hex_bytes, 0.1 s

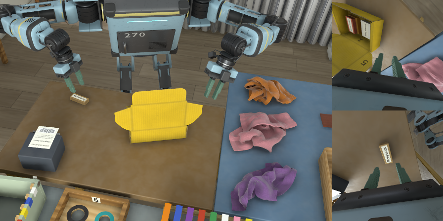R -343 947 1106, 23 97 -12, 47 0 88, 46. L 193 897 1008, -33 87 -36, 90 41 15, 26. Camera 1033, 2 70 72, 100 -2 0

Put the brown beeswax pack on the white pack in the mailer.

80D7FF8017FC8077FC95B8008017FF8008007FFC3B
